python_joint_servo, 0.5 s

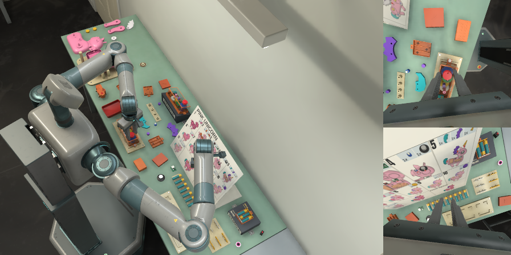R joints 102 86 -90 132 -81 98 -89, 387 -449 969, 0 0 -100, -70 -71 0, 25. L joints 88 10 -92 133 89 -92 -141, 342 0 882, -1 7 -100, -99 -11 0, 39. Torso joints 649. Base. Camera -199 -928 2421, 42 40 -81, 72 -69 4
right.servo_j([1.783, 1.502, -1.577, 2.297, -1.422, 1.716, -1.554])
right.gripper.move(0.025)
left.servo_j([1.532, 0.181, -1.613, 2.327, 1.550, -1.614, -2.455])
left.gripper.move(0.039)
torso.move(0.649)
base.move(0.000, 0.000, 0.000)

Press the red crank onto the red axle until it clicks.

right.servo_j([1.783, 1.500, -1.576, 2.298, -1.422, 1.716, -1.552])
left.servo_j([1.639, 0.287, -1.475, 2.379, 1.719, -1.635, -2.504])
left.gripper.move(0.064)
